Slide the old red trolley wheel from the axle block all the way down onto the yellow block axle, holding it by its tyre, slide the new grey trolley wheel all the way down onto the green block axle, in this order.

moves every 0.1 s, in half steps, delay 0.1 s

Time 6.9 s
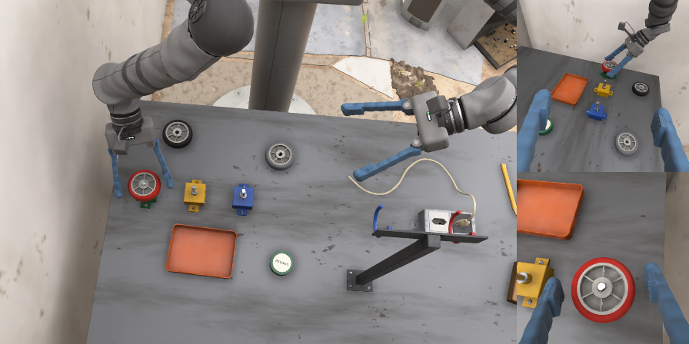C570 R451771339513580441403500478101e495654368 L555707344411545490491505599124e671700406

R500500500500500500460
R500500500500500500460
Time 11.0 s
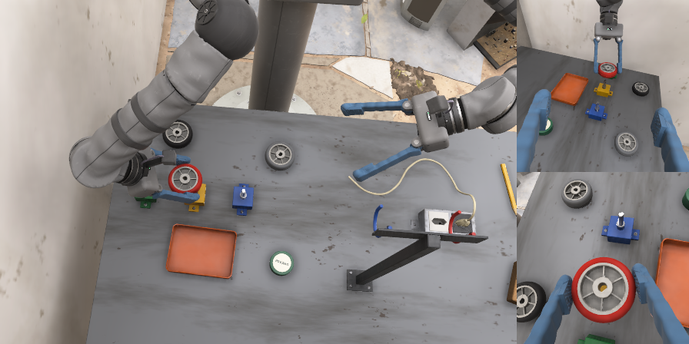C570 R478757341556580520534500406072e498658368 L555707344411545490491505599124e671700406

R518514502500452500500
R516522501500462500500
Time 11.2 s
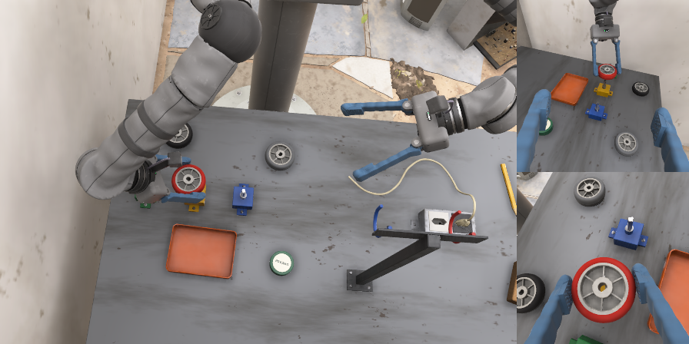C570 R480758341553580528546500411072e499660368 L555707344411545490491505599124e671700406

R511524502500474500500
R506520501
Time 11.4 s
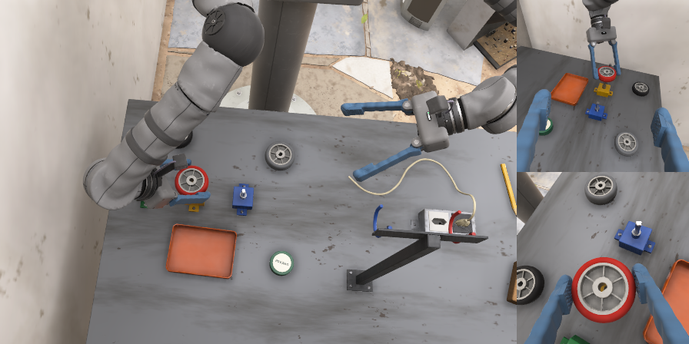C570 R481759341550580533554501416072e500663368 L555707344411545490491505599124e671700406

hold
hold
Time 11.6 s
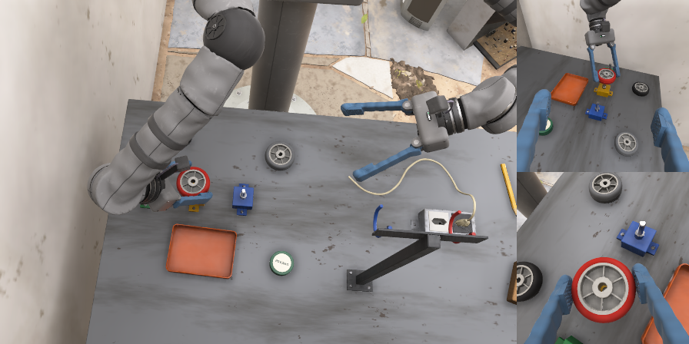C570 R481761341550580534556500417072e500664368 L555707344411545490491505599124e671700406

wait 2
R500506500
R499510498500498500500
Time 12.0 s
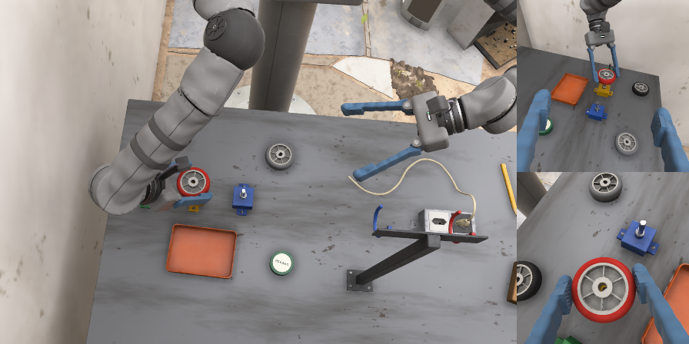C570 R481761341550580534556500417072e500664368 L555707344411545490491505599124e671700406

R499514498
R499516498
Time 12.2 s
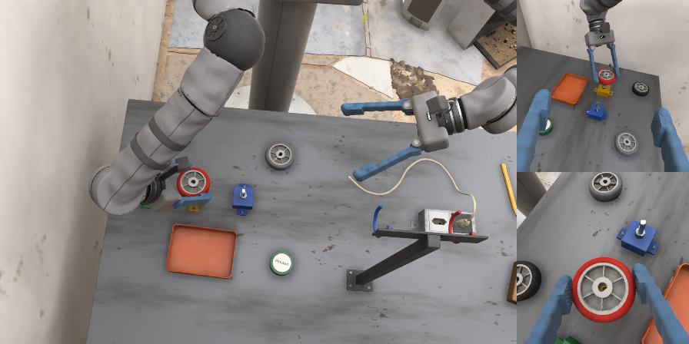C570 R481762341549580534556500417072e499665367 L555707344411545490491505599124e671700406

R499516498
R500518500
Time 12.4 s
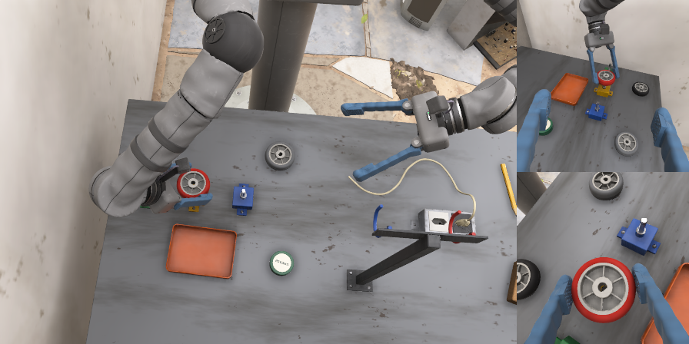C570 R481763341549580535557500418072e499666367 L555707344411545490491505599124e671700406

R500524500
R500530500
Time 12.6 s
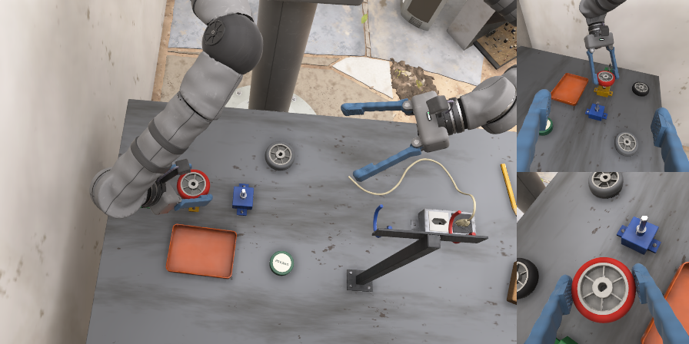C570 R481764341549580534557500418072e499667367 L555707344411545490491505599124e671700406

R500532500
R500530500
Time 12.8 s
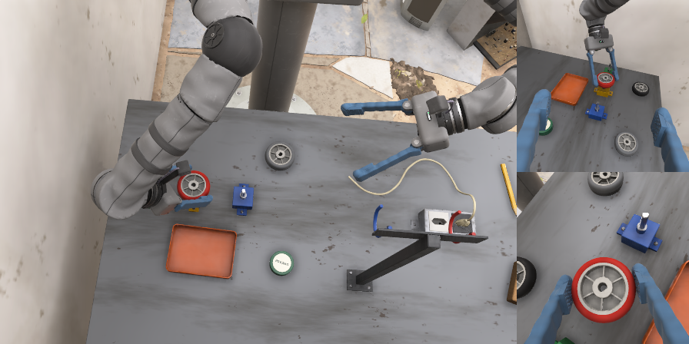C570 R481767341549580534557500418072e499669367 L555707344411545490491505599124e671700406

R500524500
R500518500
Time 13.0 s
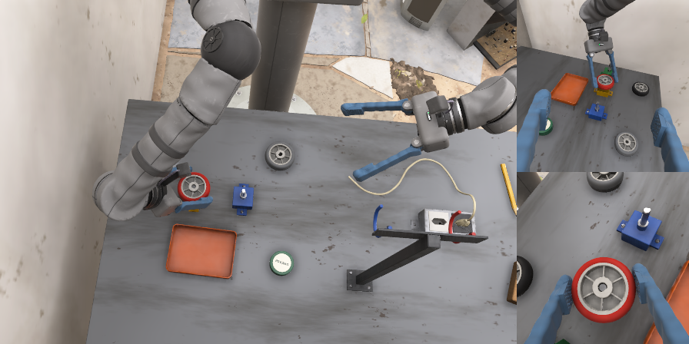C570 R481769341549580534557500418072e498671366 L555707344411545490491505599124e671700406

R500510500
hold
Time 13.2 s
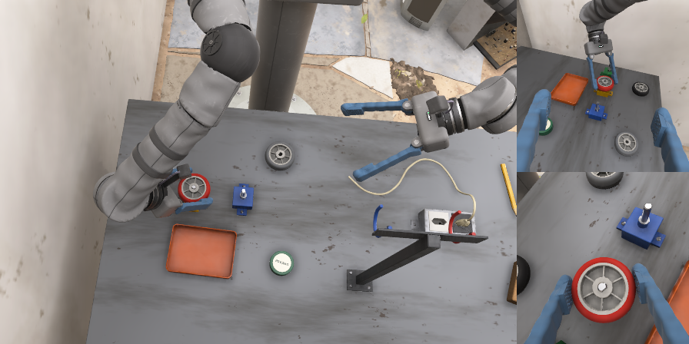C570 R481771341549580534557500418072e498671366 L555707344411545490491505599124e671700406

hold
R500506500502500499527
hold
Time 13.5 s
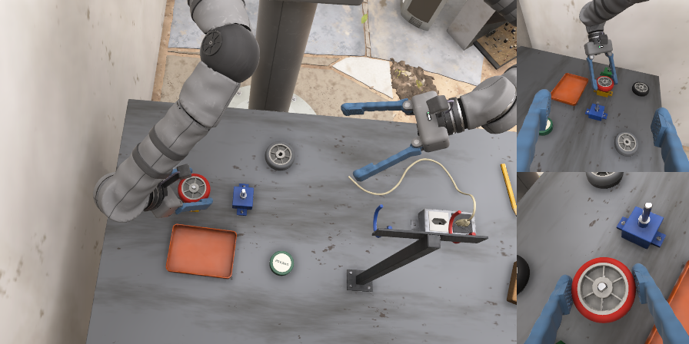C570 R481771341549580534557500418072e498671366 L555707344411545490491505599124e671700406

hold
hold
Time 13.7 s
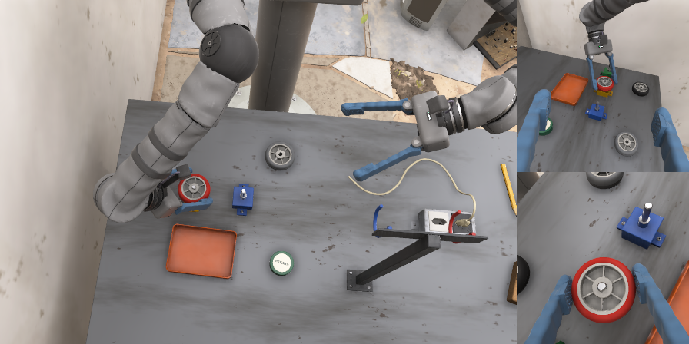C570 R481771341550579535557500418072e497672366 L555707344411545490491505599124e671700406

hold
hold
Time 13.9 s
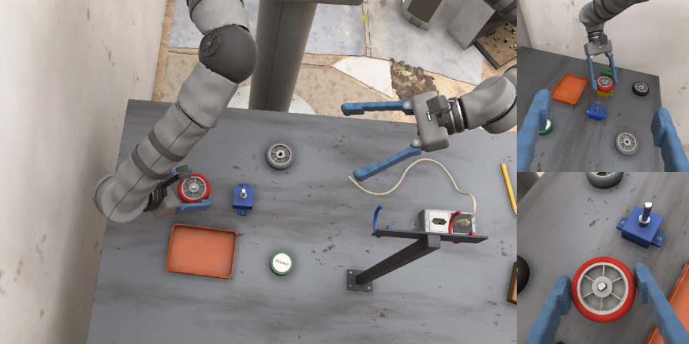C570 R481771340550579535557501418098e497672366 L555707344411545490491505599124e671700406

hold
hold
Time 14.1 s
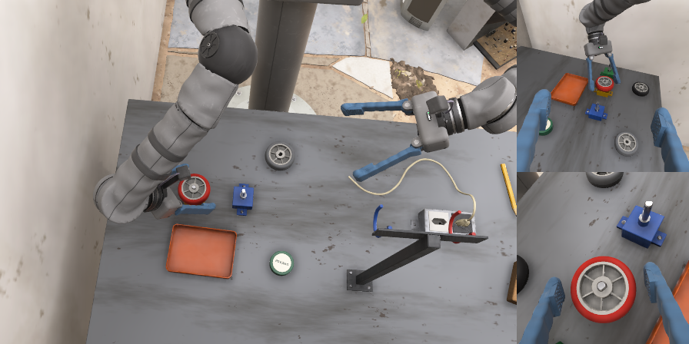C570 R481771340550579535557501418099e497672366 L555707344411545490491505599124e671700406

R499490498 L496510505501498497500
R496476498 L491522511501498494500
R491454494 L480548521503494491500
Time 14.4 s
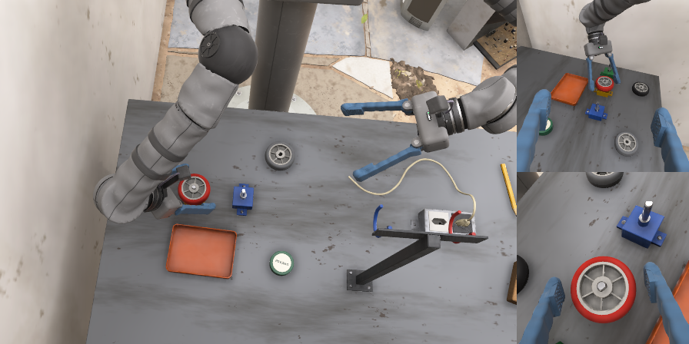C570 R481771340550579535557501418099e497671366 L555708344412545489490505599124e671700406

R485430493498504501500 L471572532506492484495
R482406491498512501500 L459596543507488478500
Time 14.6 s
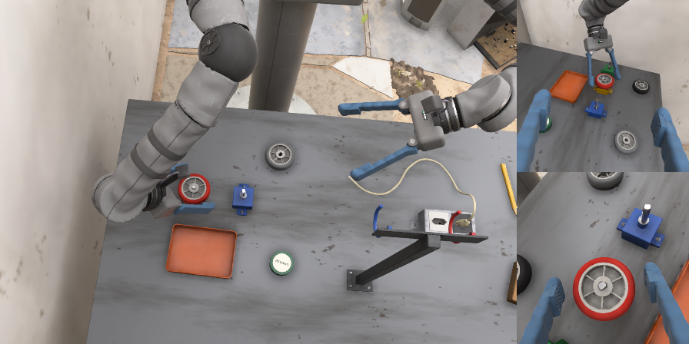C570 R480767340550579535557500418099e497668366 L553712346413548488489504599124e671700406

R478388493500524500500 L453612552509486474489
R479380497500536500500 L448620555508484473500
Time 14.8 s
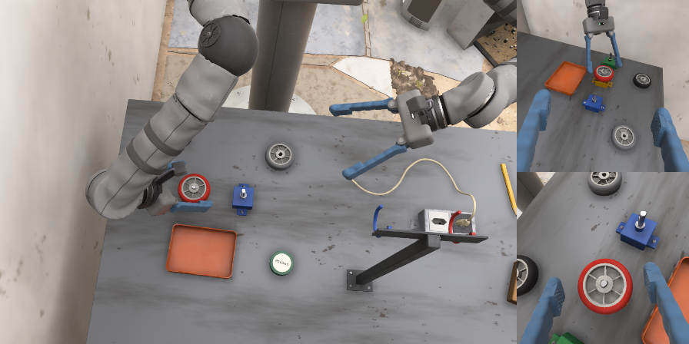C570 R479760339550580533554500416099e497662367 L550720349416553487486503599124e670702405

R479376502502542499503 L447624558510484472483
R483378507502546499500 L447626558510484472500
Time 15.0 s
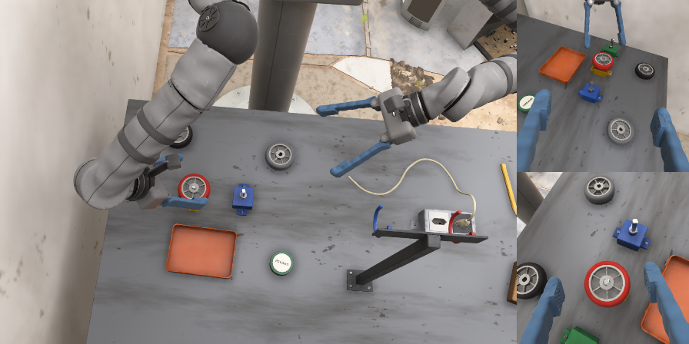C570 R477750339553580527545500411099e497654369 L546730353421560485482501598107e668704403

R484378509502546499508 L448624555510484472495
R482378510502548499500 L450616551508484473500
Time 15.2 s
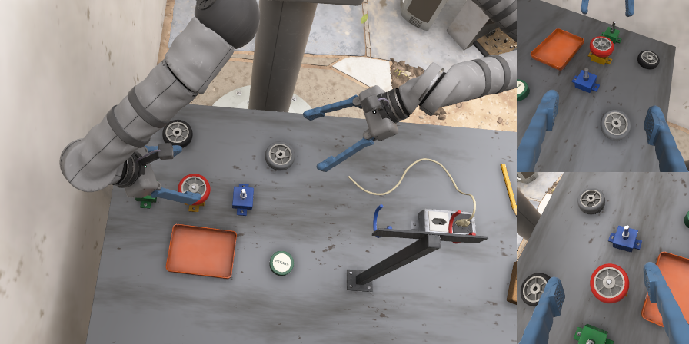C570 R476740339556580520533500406100e497646372 L541740358427566484478500598103e665708400

R482376510500548500507 L457602547506486477500
R481376508499548498500 L467576537504490481500
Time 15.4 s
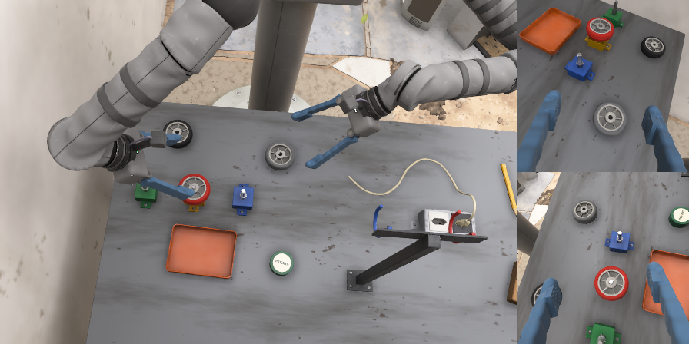C570 R474730340559580512520500402111e497637376 L537749362433572482474500597102e660712397

R481378508499548498504e490396563 L479552526503492486500
R481378508501546497500e479386575 L490528514502496492500
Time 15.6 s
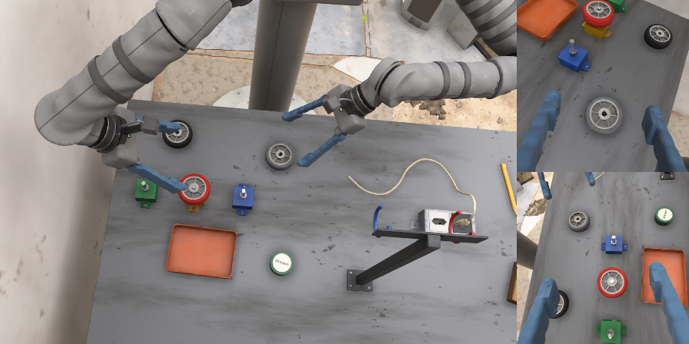C570 R473720341560580504507499400115e497630380 L535756365437575481471500596102e657715395

R481378511502546499504e472382587 L496514508502498496497
R481378511502546499500e471384600
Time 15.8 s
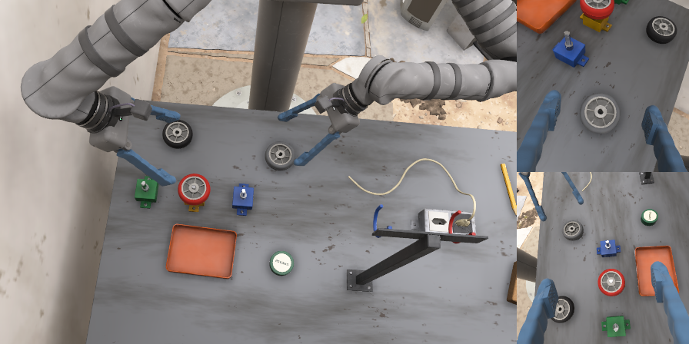C570 R471711341560580496493499400119e495620387 L534758367439577481470500595102e656716394

R481380511502546499504e482398602
R481388508500544500500e489416597
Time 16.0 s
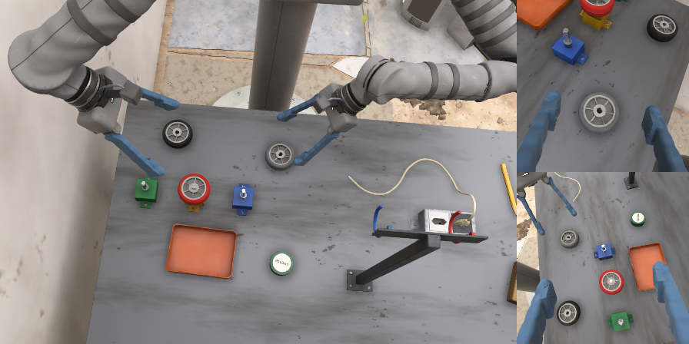C570 R470701342559580488480500402123e493611395 L534758367439577481470500595099e655716394

R484400509500540500500
R487422506500530500500
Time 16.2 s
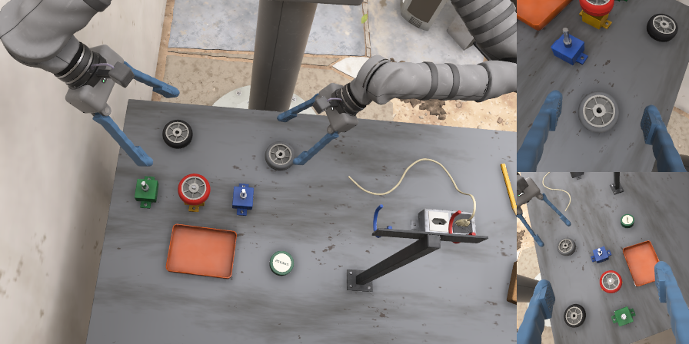C570 R468692343557580481468500405124e493605402 L534758367439577481470500595099e655716394

R491446504500520500500
R494470502
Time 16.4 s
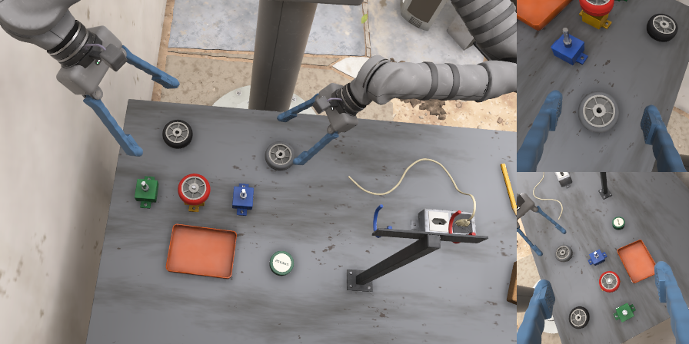C570 R467685344555580476460500408124e494603406 L534758367439577481470500595099e655716394

hold
R500496500500502500500
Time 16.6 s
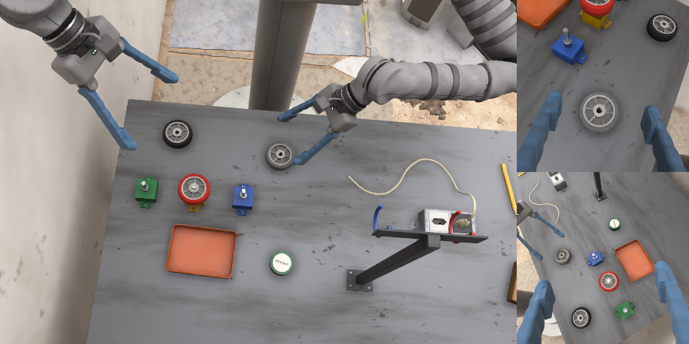C570 R467683344554580474458500409124e494602407 L534758367439577481470500595099e655716394

hold
hold
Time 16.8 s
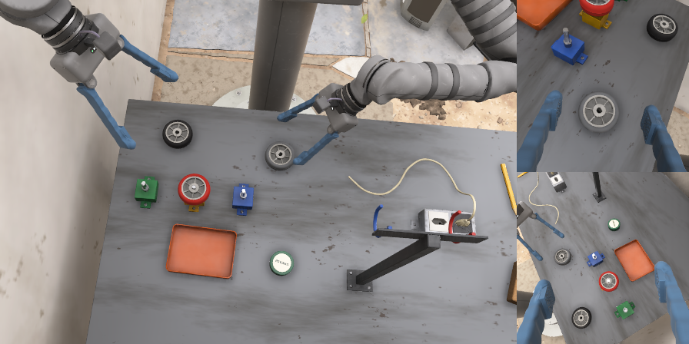C570 R467683344554580474457500410124e494602407 L534758367439577481470500595099e655716394

hold
L497508499
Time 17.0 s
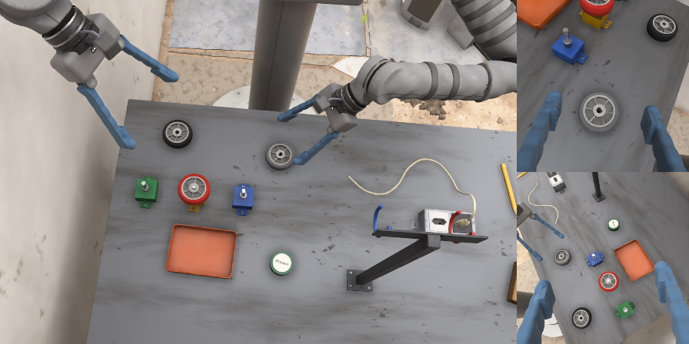C570 R467683344554580474457500410124e495602408 L534758367439577481470500595099e655716394

L494518499
L489540498
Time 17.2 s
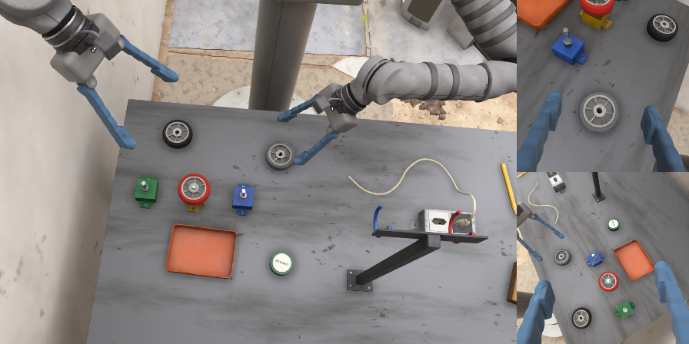C570 R467683344554580474457500410124e495602408 L534759367439577481470500595099e655716394

L485558496
L481574494
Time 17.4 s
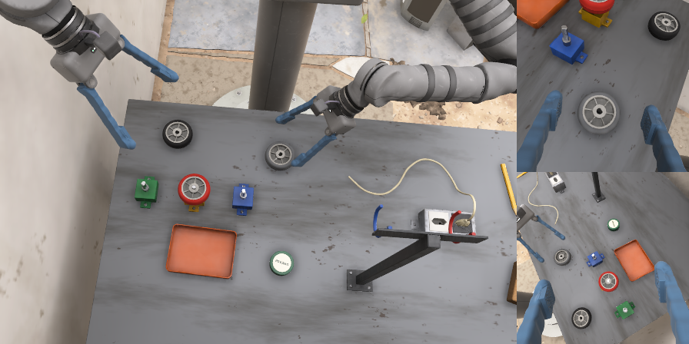C570 R467683344554580474457500410124e495602408 L532763367439577481470500595099e654719395

L480578492
L481572494
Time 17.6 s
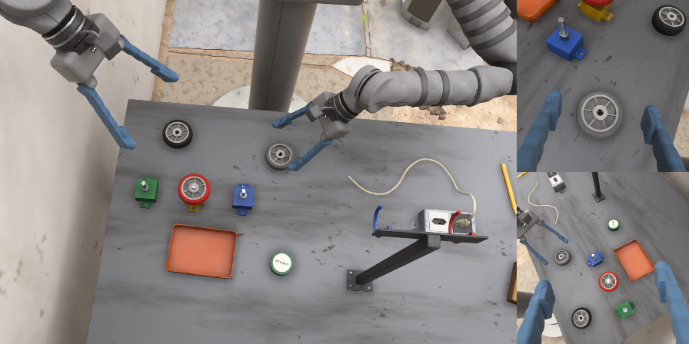C570 R467683344554580474457500410124e495602407 L531769366439577481470499595099e652722395

L485560496
L489544498
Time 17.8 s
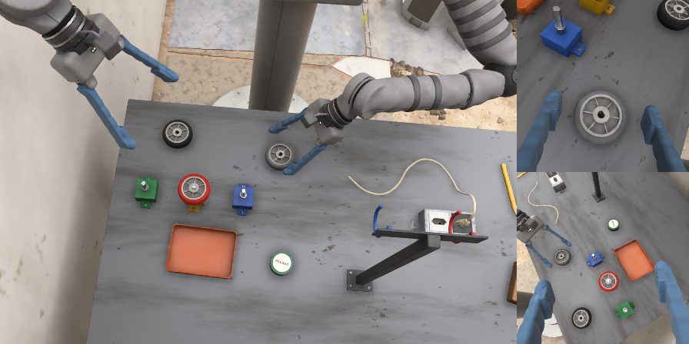C570 R467683344554580474457500410124e495602407 L529775365439577481470499595099e651725396

L492532498
hold
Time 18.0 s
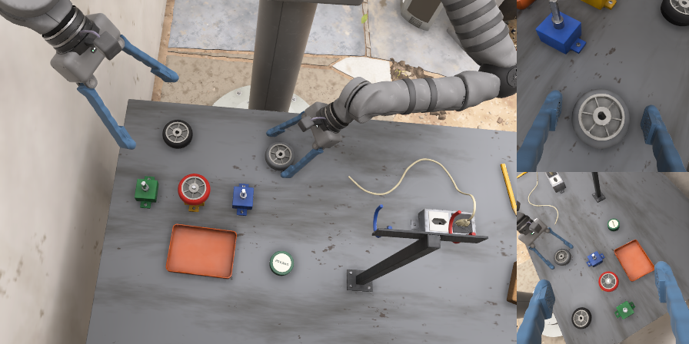C570 R467683344554580474457500410124e495602407 L529778365439577481470500595099e650727396

hold
hold
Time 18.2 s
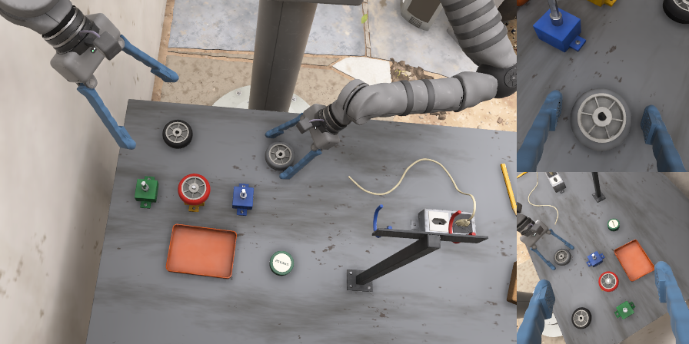C570 R467683344554580474457500410124e495602407 L528779365439577481470500595099e649727397

L499500498500500500460
L500500500500500500460
L500500500500500500460
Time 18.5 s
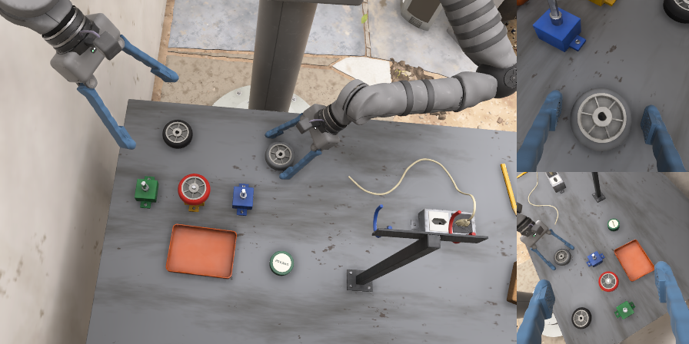C570 R467683344554580474457500410124e495602407 L528779365439577481470500595099e649727397

L500500500
L500500500500500500460
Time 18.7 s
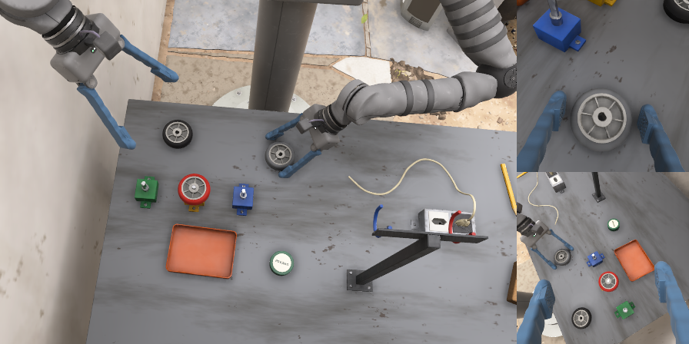C570 R467683344554580474457500410124e495602407 L528779365439577481470500595074e649727397

L500500500500500500490
L500500500500500500490
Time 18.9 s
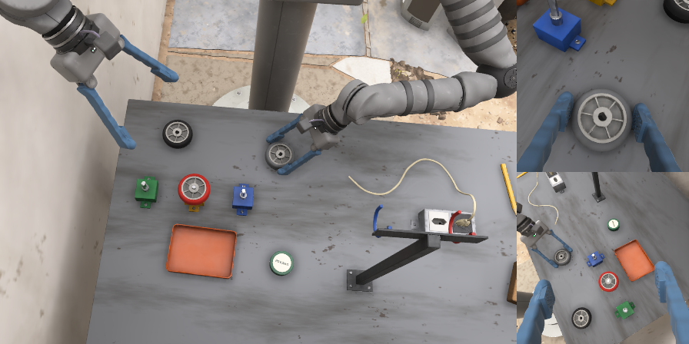C570 R467683344554580474457500410124e495602407 L528779365439577481470500595073e649727397

L500500500500500500490
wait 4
L496490498
L491478497
L481452494500502500500e487478470
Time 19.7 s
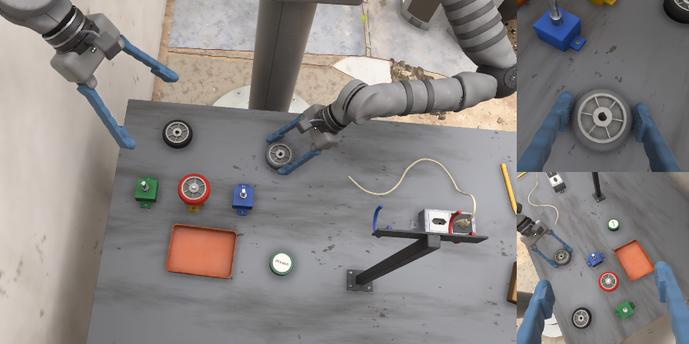C570 R467683344554580474457500410124e495602407 L528778365439577481470500595073e649727396

L473428492
L458402488500506500500
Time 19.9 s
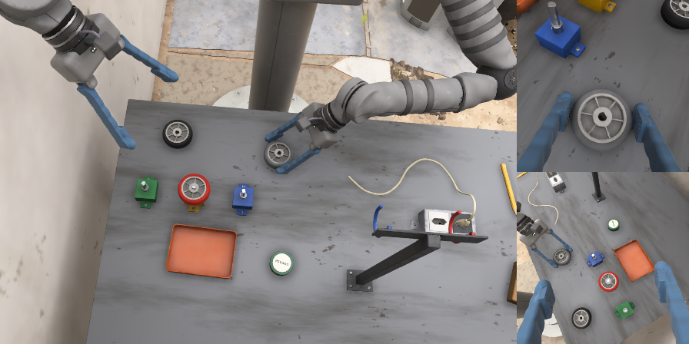C570 R467683344554580474457500410124e495602407 L526773364439577481470500595073e648725393

L445392484500508500500
L423398475500510500500
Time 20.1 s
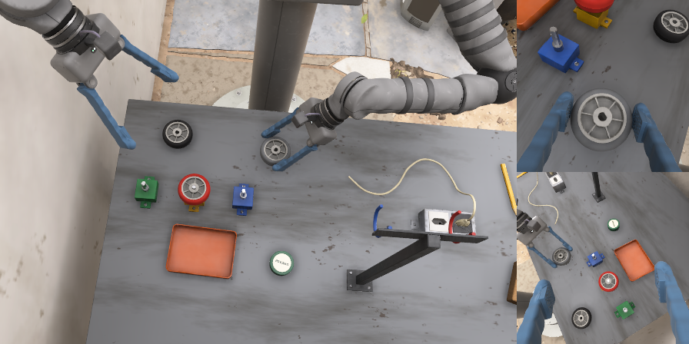C570 R467683344554580474457500410124e495602407 L522764363439577482472500596073e644722388

L402418470500512500500
L381448465500512500500
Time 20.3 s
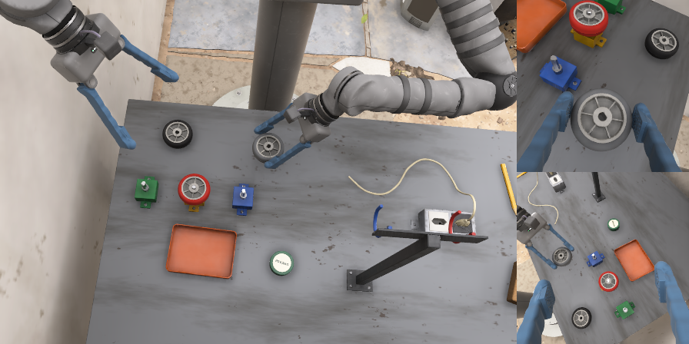C570 R467683344554580474457500410124e495602407 L515757361438577484475500597073e638719381

L370472463498512501500
L366490461498510501500
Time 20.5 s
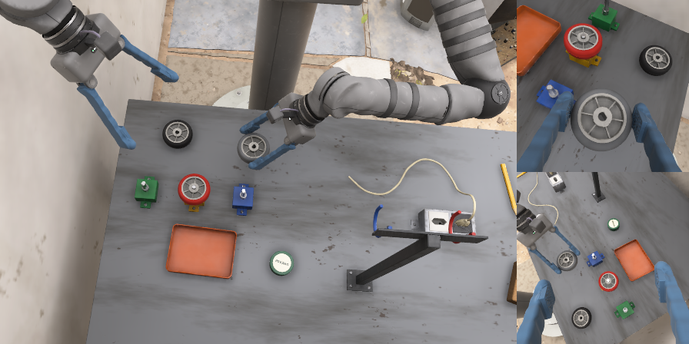C570 R467683344554580474457500410124e495602407 L505754358438577487478499598073e628717375

L365498459498508501500
L364502457498508501500
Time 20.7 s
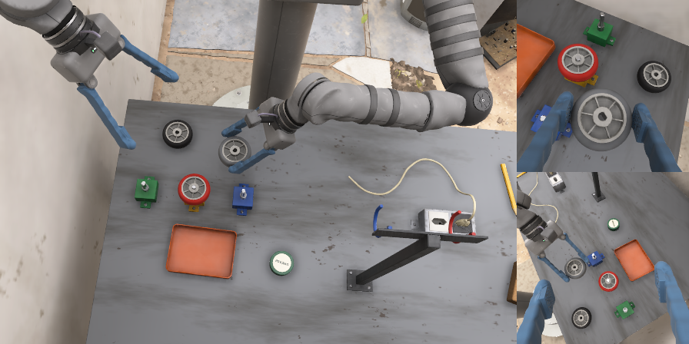C570 R467683344554580474457500410124e495602407 L494754355438577488481500598073e617717372

L364502457498508501500
L364502457498510501500
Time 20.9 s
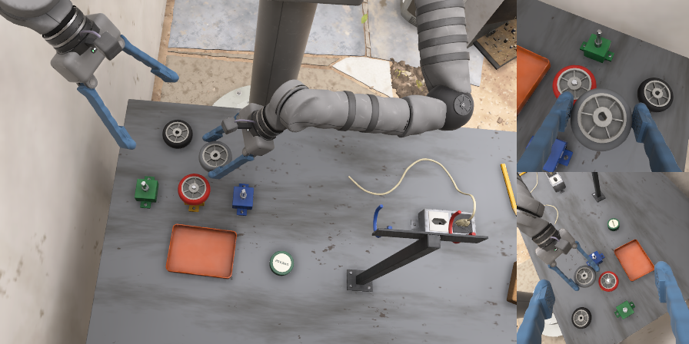C570 R467683344554580474457500410124e495602407 L483754352437577490484499599073e606716369

L364500457498510501500
L364502457498510501500
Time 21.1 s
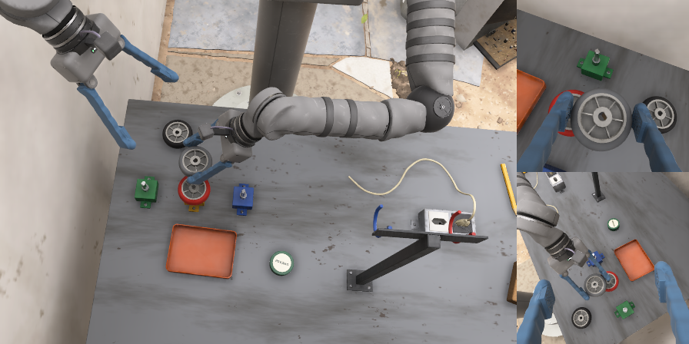C570 R467683344554580474457500410124e495602407 L472754348437577492487499599073e595715368

L368504459498508501500
L380510463498506501500
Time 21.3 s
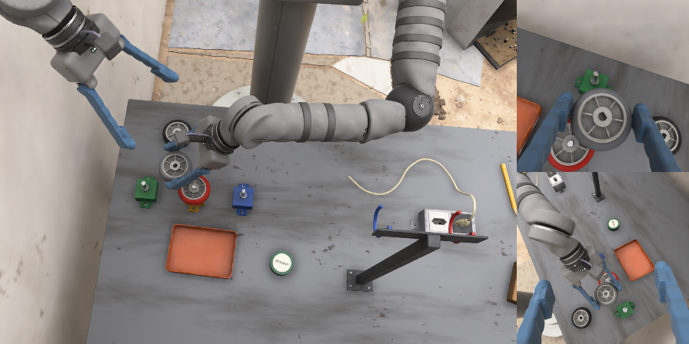C570 R467683344554580474457500410124e495602407 L462754345437577494490499599073e584713368

L401516469498504501500
L434524478
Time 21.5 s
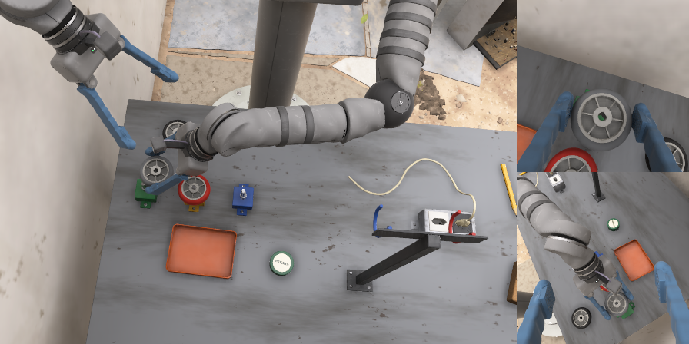C570 R467683344554580474457500410124e495602407 L453755343437577495492499600073e574711369

L464528486
hold
